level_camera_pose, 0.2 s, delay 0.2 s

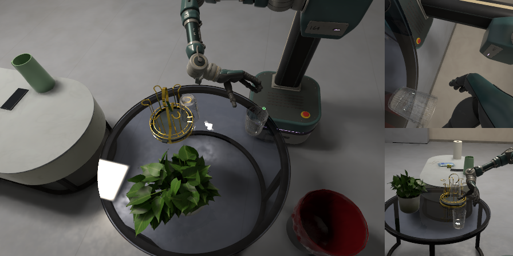R 160 659 568, 52 46 -72, 81 1 59, 96, tips 15 -12 123, 21 106 124, 4 106 125, -13 107 122, -28 104 102. Camera 808, -6 83 55, 100 7 0
R540665392552546428581501559096t500500500i500500500m500500500r500500500l500500500

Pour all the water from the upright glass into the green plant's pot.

R540668392
